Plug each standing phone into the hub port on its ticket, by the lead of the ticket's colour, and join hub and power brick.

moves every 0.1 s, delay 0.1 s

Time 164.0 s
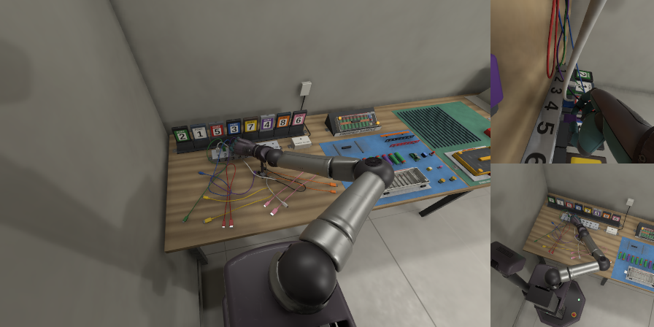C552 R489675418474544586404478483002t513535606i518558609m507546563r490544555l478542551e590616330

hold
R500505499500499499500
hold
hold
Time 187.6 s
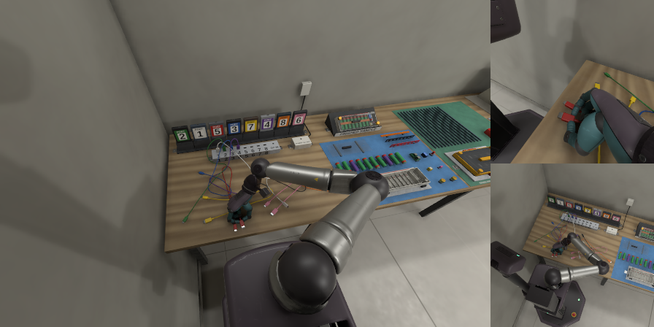C552 R494690325514589456404500470005t518532606i518561608m506544570r490541562l479539556e592628327

Rt500497500m500499504r500500502l500500503
Rt500499500i499503500r500500502l500500501
Rr500500503
Rr500500503
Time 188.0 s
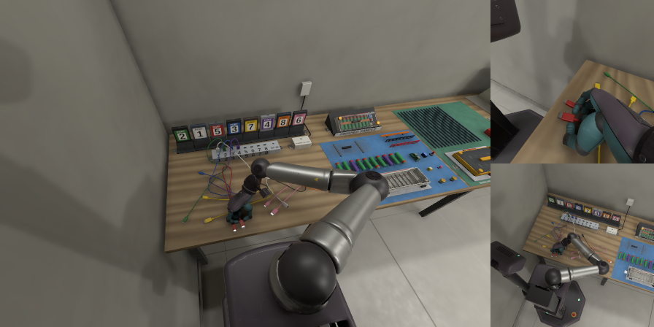C552 R494690325514589456404500470009t517530607i518564607m506543574r490541564l479539559e592628327

Rr500499503
Ri500501501r500499503
hold
Rt500501500i500500501r499500501
hold
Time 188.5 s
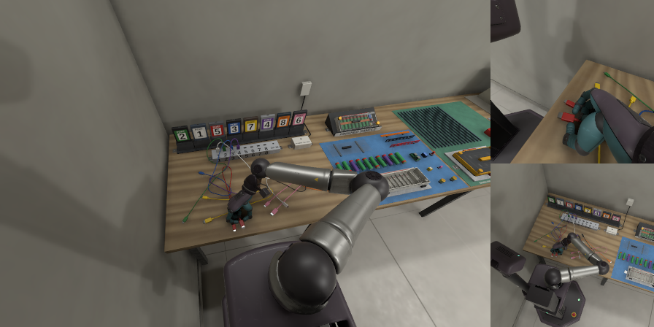C552 R494690325513589456404500470009t518530607i518565607m506543574r490540568l479539559e592628327

hold
R500500499502500500500r500500499
R500500499503500501500
R500500499504500501500i499500501
R500500499504500501500r500501499
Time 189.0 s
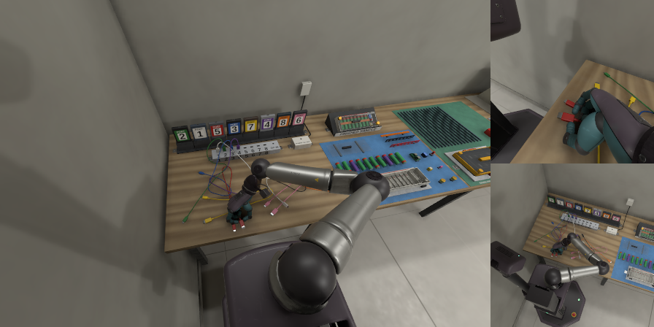C552 R494690325513590458404500471008t518531607i518564608m506543574r490540567l479539559e593628326

R500500499503500501500i500499500
Ri500499500
hold
hold
